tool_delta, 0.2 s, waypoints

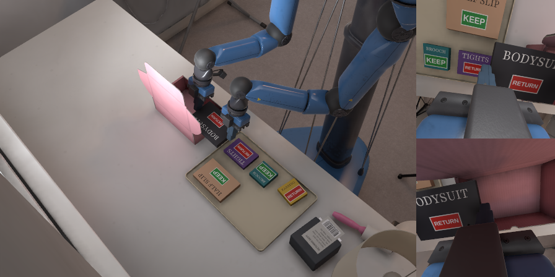R -142 1338 1018, -20 97 -16, -66 -1 75, 0. L -20 1339 881, -18 97 -19, -67 2 74, 0. Base. Camera 1455, -6 84 55, 100 8 0

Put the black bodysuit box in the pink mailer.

R505544501501500500501 L497551498498500500500 B500500500
